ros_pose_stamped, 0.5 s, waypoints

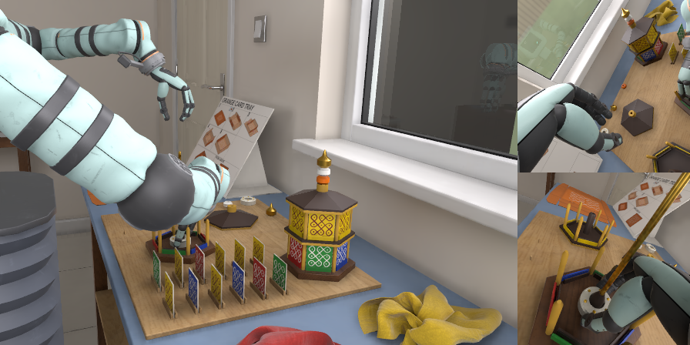R 416 117 39, -27 23 -93, 51 86 6, 37, tips 13 11 104, 17 60 105, 3 60 105. L 450 289 272, 0 0 -100, -91 42 0, 23, tips 13 -21 105, 18 -57 106, 4 -57 105. Base. Camera 172 -770 415, 41 88 -25, 91 -42 3
right_pose: {position: {x: 0.4158, y: 0.1172, z: 0.0390}, orientation: {x: -0.256, y: -0.950, z: -0.075, w: 0.164}}
right_gripper: {position: 0.0370}
right_thumb: {thumb_x: 0.0126, thumb_y: 0.0105, thumb_z: 0.1043}
right_index: {index_x: 0.0172, index_y: 0.0603, index_z: 0.1054}
right_middle: {middle_x: 0.0031, middle_y: 0.0601, middle_z: 0.1053}
left_pose: {position: {x: 0.4499, y: 0.2890, z: 0.2716}, orientation: {x: -0.538, y: 0.843, z: -0.002, w: 0.001}}
left_gripper: {position: 0.0231}
left_thumb: {thumb_x: 0.0128, thumb_y: -0.0213, thumb_z: 0.1048}
left_index: {index_x: 0.0177, index_y: -0.0571, index_z: 0.1055}
left_middle: {middle_x: 0.0035, middle_y: -0.0569, middle_z: 0.1054}
base: {forward: 0.0000, left: 0.0000, turn_left: 0.000}

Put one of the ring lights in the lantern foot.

right_pose: {position: {x: 0.4160, y: 0.1163, z: 0.0407}, orientation: {x: -0.257, y: -0.950, z: -0.075, w: 0.163}}
right_gripper: {position: 0.0428}
right_thumb: {thumb_x: 0.0127, thumb_y: 0.0074, thumb_z: 0.1042}
right_index: {index_x: 0.0174, index_y: 0.0627, index_z: 0.1055}
right_middle: {middle_x: 0.0030, middle_y: 0.0637, middle_z: 0.1054}
left_gripper: {position: 0.0226}
left_thumb: {thumb_x: 0.0129, thumb_y: -0.0215, thumb_z: 0.1047}
left_index: {index_x: 0.0177, index_y: -0.0567, index_z: 0.1057}
left_middle: {middle_x: 0.0035, middle_y: -0.0568, middle_z: 0.1054}
base: {forward: 0.0001, left: 0.0000, turn_left: 0.000}
